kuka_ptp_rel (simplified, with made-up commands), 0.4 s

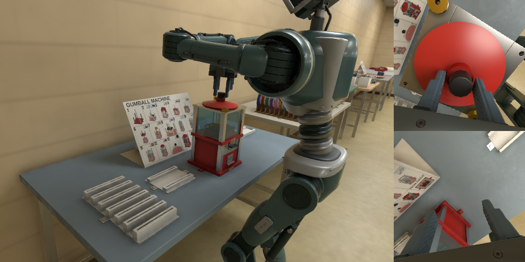R joints 113 43 -115 94 -73 80 76, 493 -225 1037, -1 1 -100, -50 -87 -1, 66. L joints 95 16 -86 107 96 -94 -163, 365 -3 1050, 0 1 -100, -96 -27 0, 41. Torso joints 433. Base. Camera -232 909 1255, 58 -74 -33, -77 -63 6

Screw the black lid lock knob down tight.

R: PTP_REL {A1 0.20, A2 -0.02, A3 0.10, A4 -0.08, A5 0.17, A6 0.26, A7 -0.06}
L: PTP_REL {A1 1.78, A2 0.12, A3 -1.44, A4 -0.29, A5 1.60, A6 1.44, A7 24.04}
SET_torso({t1 -2.2})
